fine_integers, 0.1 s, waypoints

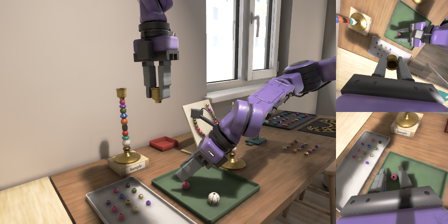R 520 210 55, 65 29 -71, 41 -91 0, 35. L 550 263 268, 0 0 -100, -99 -12 0, 30. Base. Camera 192 621 332, 66 -72 -22, -74 -67 -5
51985,21021,5473,-27051,-5802,-11230,3472,55050,26300,26761,-23478,20863,-23,2977,0,0,0

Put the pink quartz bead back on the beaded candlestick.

51963,21000,4154,-27100,-5645,-11271,3472,55037,26297,26788,-23433,20904,-36,0,4,-1,1
